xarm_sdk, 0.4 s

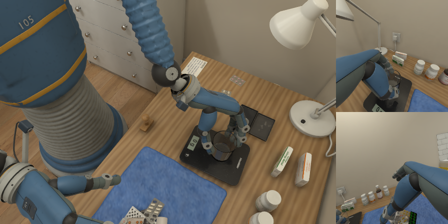R 756 -297 230, 63 53 -57, 77 -51 37, 154, tips 26 -17 196, 37 167 199, 7 168 200, -22 168 194. L 885 51 106, 37 -31 -88, -64 -77 0, 68, tips 27 -27 198, 37 -121 200, 7 -121 200, -22 -114 194. Camera 923 -336 809, -31 47 -83, 85 53 -2
right.set_servo_cartesian([756.0, -296.5, 229.9, 146.8, -47.2, 82.1])
right.set_gripper_position(850)
right.move_thumb(26.3, -17.3, 196.4)
right.move_index(37.1, 167.0, 198.5)
right.move_middle(7.0, 167.8, 199.6)
right.move_ring(-22.1, 168.4, 193.7)
left.set_servo_cartesian([884.7, 51.0, 105.6, -179.7, -28.8, -39.9])
left.set_gripper_position(378)
left.move_thumb(26.6, -26.9, 197.9)
left.move_index(37.2, -120.7, 199.8)
left.move_middle(6.8, -121.2, 199.7)
left.move_ring(-21.7, -114.5, 193.6)

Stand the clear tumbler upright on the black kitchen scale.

right.set_servo_cartesian([756.2, -296.6, 229.7, 146.7, -47.2, 82.1])
left.set_servo_cartesian([885.3, 51.2, 98.3, -179.7, -28.8, -40.0])
left.set_gripper_position(295)
left.move_thumb(27.6, -43.0, 195.9)
left.move_index(37.0, -110.6, 198.6)
left.move_middle(7.0, -115.2, 198.5)
left.move_ring(-21.7, -115.2, 193.7)
